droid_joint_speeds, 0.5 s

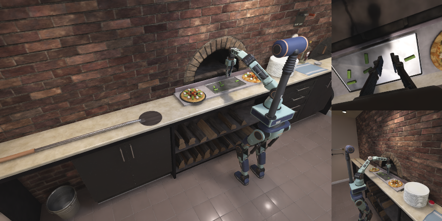R joints -33 50 -59 69 42 81 -20, 628 26 88, 2 0 -100, -3 -100 0, 28. Torso joints 407. Base. Camera -863 1353 1030, 75 -28 -60, -38 -92 -5

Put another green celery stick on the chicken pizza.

[-0.29, 0.11, -0.04, -0.02, 0.09, -0.04, 0.61, 0.79, 0.000, 0.000, 0.000, 0.000]
